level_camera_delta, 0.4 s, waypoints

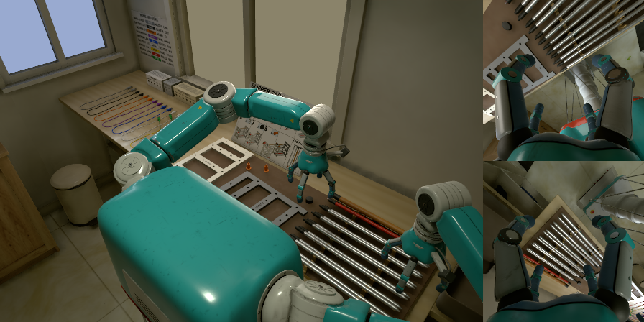R 357 668 457, 0 100 0, -72 0 69, 107, tips 0 -61 123, 60 0 123, 0 60 123, -60 0 123. L 173 650 726, 1 100 0, 81 0 -58, 107, tips 0 60 123, 60 0 123, 0 -60 123, -60 0 123. Base. Camera 946, -2 61 80, 100 3 0

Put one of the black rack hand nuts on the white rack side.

R500500500500500500474t500510500i481500499m500481499r519500499 L518580578501475498477t500491500i483500500m500517500r517500500 B501500500
